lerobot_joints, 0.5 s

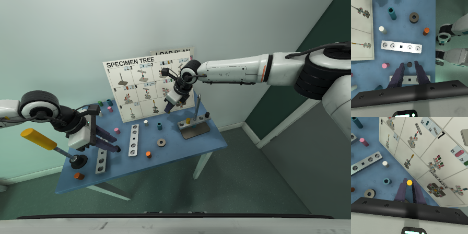R joints 96 13 -111 77 -82 48 5, 573 36 871, 23 35 -91, 84 -55 0, 19. L joints 104 74 -117 126 -91 62 -17, 375 260 860, 10 -24 -97, -92 -40 0, 36. Torso joints 343. Base. Head 0 50. Camera 147 0 1308, 65 0 -76, 0 -100 0
{"right_j1.pos": 96.1, "right_j2.pos": 13.4, "right_j3.pos": -110.9, "right_j4.pos": 76.7, "right_j5.pos": -81.6, "right_j6.pos": 48.0, "right_j7.pos": 4.9, "right_grip.pos": 15, "left_j1.pos": 103.8, "left_j2.pos": 74.4, "left_j3.pos": -117.4, "left_j4.pos": 125.7, "left_j5.pos": -90.8, "left_j6.pos": 61.9, "left_j7.pos": -17.2, "left_grip.pos": 28, "t1.pos": 342.8, "forward.pos": 0.0, "left.pos": 0.0, "turn_left.pos": 0.0, "pan.pos": -0.1, "tilt.pos": 49.8}

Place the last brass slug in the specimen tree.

{"right_j1.pos": 94.6, "right_j2.pos": 19.2, "right_j3.pos": -99.7, "right_j4.pos": 58.0, "right_j5.pos": -66.6, "right_j6.pos": 70.6, "right_j7.pos": -48.0, "right_grip.pos": 10, "left_j1.pos": 103.8, "left_j2.pos": 74.4, "left_j3.pos": -117.4, "left_j4.pos": 125.7, "left_j5.pos": -90.8, "left_j6.pos": 61.9, "left_j7.pos": -17.1, "left_grip.pos": 28, "t1.pos": 342.9, "forward.pos": 0.0, "left.pos": 0.0, "turn_left.pos": 0.0, "pan.pos": -0.1, "tilt.pos": 49.8}
